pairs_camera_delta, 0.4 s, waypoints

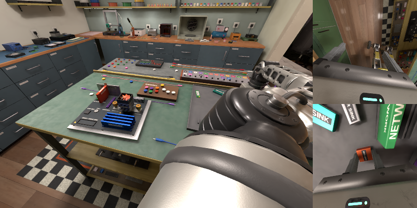R 484 3 636, 0 77 64, 99 7 -9, 39. L -499 223 -79, 0 77 64, 57 -53 63, 110. Base. Head -55 40. Camera 438, 0 -77 -64

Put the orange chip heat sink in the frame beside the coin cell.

R: position x=+0 y=-11 z=-9 grip=-10 | base forward=+0 left=+0 turn_left=+0.0
